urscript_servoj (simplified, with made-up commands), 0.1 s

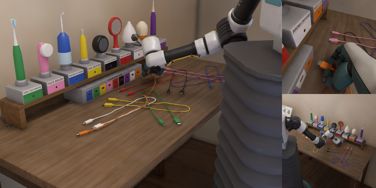R joints -4 41 71 -3 -77 145, 295 -674 25, 33 -32 -89, -71 -71 -1, 6, tips 18 32 107, 18 59 109, 6 46 62, -10 43 55, -22 42 50. Torso joints 427. Base. Camera 446 792 533, -8 -92 -38, -100 9 -1
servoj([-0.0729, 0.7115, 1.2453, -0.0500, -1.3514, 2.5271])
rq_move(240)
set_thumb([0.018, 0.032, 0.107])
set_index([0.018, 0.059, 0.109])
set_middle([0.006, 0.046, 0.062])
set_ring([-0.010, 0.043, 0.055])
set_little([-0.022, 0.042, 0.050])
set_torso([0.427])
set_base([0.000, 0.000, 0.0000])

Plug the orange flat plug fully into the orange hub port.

servoj([-0.0532, 0.7184, 1.2219, -0.0531, -1.3220, 2.4503])
rq_move(255)
set_thumb([0.018, 0.041, 0.102])
set_index([0.020, 0.048, 0.102])
set_middle([0.006, 0.045, 0.062])
set_little([-0.022, 0.043, 0.050])
